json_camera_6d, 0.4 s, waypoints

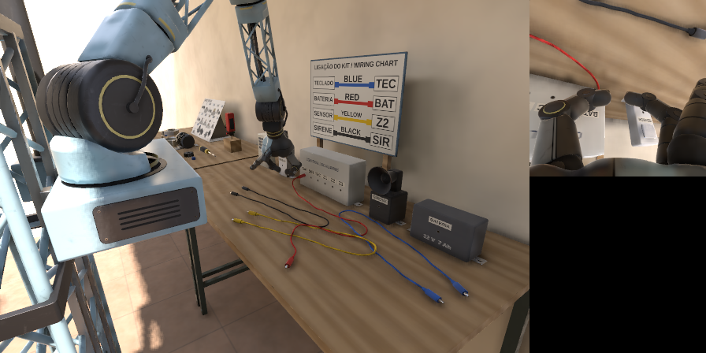R 72 -18 1150, 19 73 65, -82 -24 51, 19, tips 0 -22 158, 30 125 157, 0 20 160, -30 125 157. Camera 451, -5 -94 -34
{"arm": {"position": [0.072, -0.018, 1.150], "rotation": [-0.534, 0.636, -0.557, -0.824, -0.243, 0.512], "gripper": 0.019, "thumb": [0.000, -0.022, 0.158], "index": [0.030, 0.125, 0.157], "middle": [0.000, 0.020, 0.160], "ring": [-0.030, 0.125, 0.157]}}

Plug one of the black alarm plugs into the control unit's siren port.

{"arm": {"position": [0.024, -0.020, 1.155], "rotation": [-0.157, 0.637, -0.755, -0.970, 0.042, 0.238], "gripper": 0.019, "thumb": [0.000, -0.023, 0.158], "index": [0.030, 0.124, 0.158], "middle": [0.000, 0.021, 0.160], "ring": [-0.030, 0.125, 0.157]}}
